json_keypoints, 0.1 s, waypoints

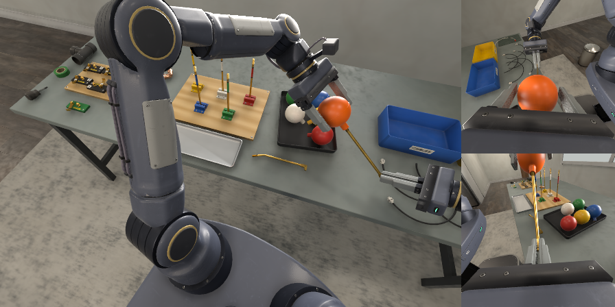R 457 -198 165, 11 90 -43, 99 -12 0, 3. L 479 -9 287, -11 -82 -57, -96 23 -15, 86. Camera 33 33 690, 47 26 -85, 49 -87 0
{"right": {"points": [443.9, -305.5, 216.5, 445.6, -196.4, 165.0, 468.6, -199.3, 164.9]}, "left": {"points": [492.1, 89.2, 355.1, 428.5, 3.6, 278.8, 530.0, -21.1, 295.1]}}

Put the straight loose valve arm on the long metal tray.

{"right": {"points": [442.7, -306.3, 216.5, 447.4, -197.1, 165.8, 467.2, -199.8, 165.9]}, "left": {"points": [492.8, 89.7, 355.4, 449.8, -12.7, 299.2, 510.3, -3.8, 275.2]}}
